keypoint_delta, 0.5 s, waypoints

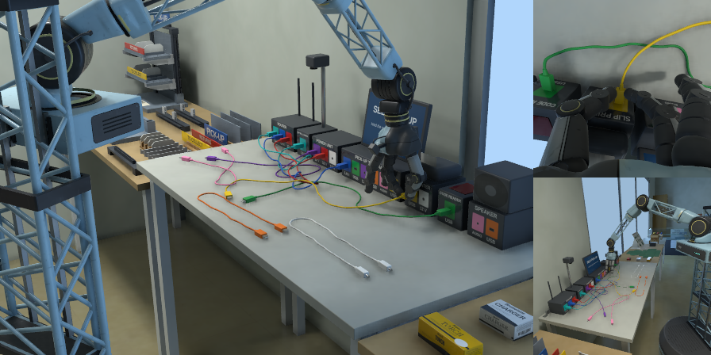R 323 648 1714, 11 99 -1, -59 7 81, 11, tips 0 -21 175, 30 95 176, 0 13 177, -30 94 176. Base. Camera 705, -1 33 94, 100 4 0

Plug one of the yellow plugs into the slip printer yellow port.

R500500501503499494495500505t500496499i500502499m500505500r500503499 B500500500
